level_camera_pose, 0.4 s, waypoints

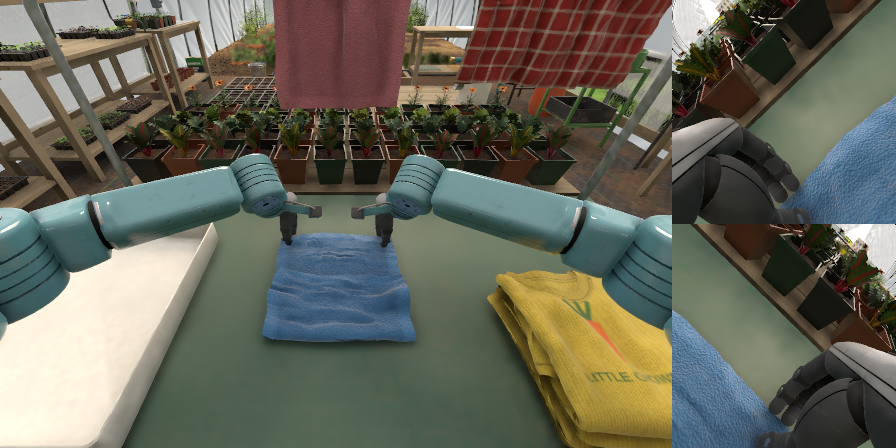R 103 421 460, 0 100 -1, 0 1 100, 18, tips 15 30 125, 21 64 125, 4 64 125. L -102 421 465, 0 100 0, 0 0 -100, 17, tips 15 -31 124, 21 -63 125, 4 -63 126. Base. Head 0 40. Camera 448, 0 64 77, 100 0 0
R526605365500600499500501600018t500500500i500500500m500500500 L475605366500600500500500400017t500500500i500500500m500500500 B500500500 E500500

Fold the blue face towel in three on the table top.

R526606364500600500500500600018i500500499 L475606366500600500500500400018
